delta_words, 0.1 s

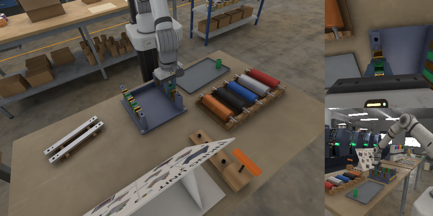R -10 477 549, 0 100 1, -85 0 -52, 22. Base. Camera 552, -7 73 68, 100 9 0

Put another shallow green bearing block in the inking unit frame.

R down 8 close 22
